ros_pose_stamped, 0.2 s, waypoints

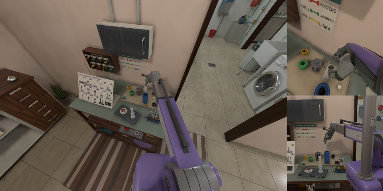R 763 201 216, 4 34 -94, 99 -11 0, 43, tips 16 19 122, 24 77 123, 6 77 123, -8 31 78, -18 33 70. Base. Head 4 49. Camera 34 177 864, 65 4 -76, 7 -100 0
pose: {position: {x: 0.7626, y: 0.2012, z: 0.2162}, orientation: {x: -0.733, y: -0.658, z: -0.129, w: 0.115}}
gripper: {position: 0.0429}
thumb: {thumb_x: 0.0155, thumb_y: 0.0188, thumb_z: 0.1221}
index: {index_x: 0.0238, index_y: 0.0767, index_z: 0.1230}
middle: {middle_x: 0.0061, middle_y: 0.0768, middle_z: 0.1230}
ring: {ring_x: -0.0084, ring_y: 0.0313, ring_z: 0.0783}
little: {little_x: -0.0185, little_y: 0.0328, little_z: 0.0701}
base: {forward: 0.0000, left: 0.0000, turn_left: 0.000}
head: {pan: 0.068, tilt: 0.856}

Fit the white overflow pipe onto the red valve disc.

pose: {position: {x: 0.7623, y: 0.2020, z: 0.1990}, orientation: {x: -0.733, y: -0.658, z: -0.129, w: 0.115}}
gripper: {position: 0.0428}
thumb: {thumb_x: 0.0153, thumb_y: 0.0182, thumb_z: 0.1220}
index: {index_x: 0.0237, index_y: 0.0771, index_z: 0.1230}
ring: {ring_x: -0.0084, ring_y: 0.0314, ring_z: 0.0775}
little: {little_x: -0.0182, little_y: 0.0329, little_z: 0.0703}
